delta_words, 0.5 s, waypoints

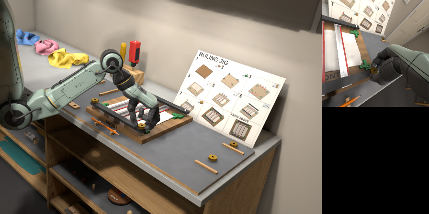R -3 567 1060, -1 100 0, 100 1 4, 21, tips 19 36 148, 31 76 150, 8 76 150, -13 50 71. Base. Camera 1406, 5 42 91, 99 -12 0

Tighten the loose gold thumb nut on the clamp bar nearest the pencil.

R away 1 cw 42 close 14t503512497i499494498m501495498r499502497 B500500500
